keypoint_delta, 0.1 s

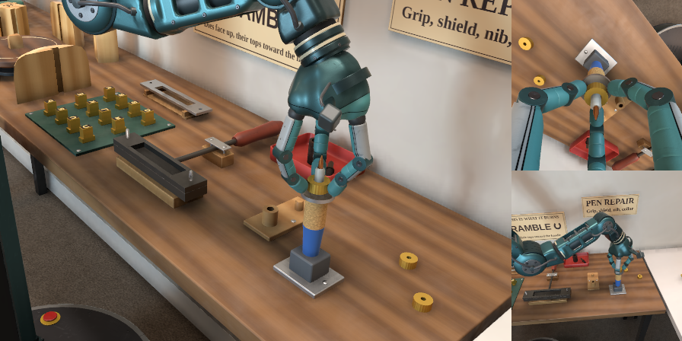R 95 353 636, 0 100 0, -81 0 59, 30, tips 0 -23 153, 20 12 152, -20 12 152. Base. Camera 507, 2 48 88, 100 -5 0

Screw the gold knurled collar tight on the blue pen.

R501500499491500506505500498t500505500i496498500m504498500 B500500500
